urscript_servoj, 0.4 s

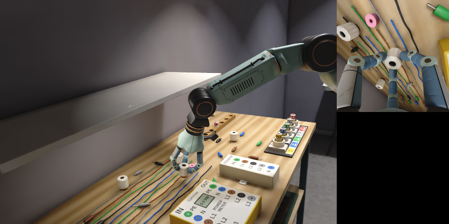R joints -34 31 76 -22 49 -77, 555 313 63, 33 -1 -94, -49 85 -18, 31, tips 0 -22 146, 20 12 146, -21 12 146. Torso joints 164. Base. Camera 95 958 514, 59 -75 -30, -80 -60 -9
servoj([-0.5865, 0.5448, 1.3204, -0.3864, 0.8631, -1.3365])
rq_move(200)
set_thumb([0.000, -0.022, 0.146])
set_index([0.020, 0.012, 0.146])
set_middle([-0.021, 0.012, 0.146])
set_torso([0.164])
set_base([0.000, 0.000, 0.0000])

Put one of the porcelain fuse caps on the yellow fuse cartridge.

servoj([-0.4847, 0.3525, 1.5412, -0.2666, 0.8799, -1.6161])
rq_move(227)
set_thumb([0.000, -0.007, 0.139])
set_index([0.000, 0.000, 0.135])
set_middle([-0.001, 0.000, 0.135])
set_base([0.000, 0.000, 0.0001])
